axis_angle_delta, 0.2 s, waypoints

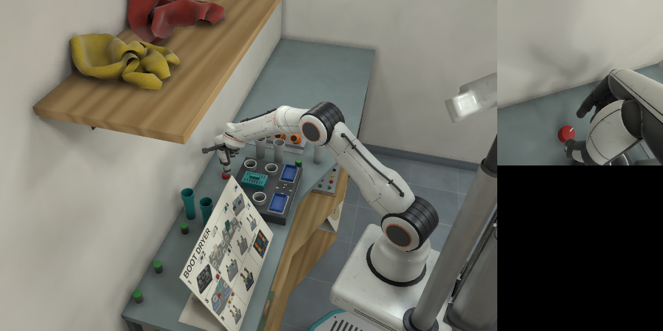R 824 -183 67, 0 -1 -100, 77 -64 1, 27, tips 21 32 176, 22 100 178, 9 62 105, -14 57 94, -31 56 85. Base. Camera -11 868 1283, 42 -61 -67, -84 -55 -2

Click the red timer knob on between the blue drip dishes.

position: -0.1 -0.3 -1.3; rotation: 0.00 0.06 -1.00 1.0; gripper: 2.8; thumb: 0.0 0.0 0.0; index: 0.0 0.0 0.0; middle: 0.0 0.0 0.0; ring: 0.0 0.0 0.0; little: 0.0 0.0 0.0
base: 0.0 0.0 0.0
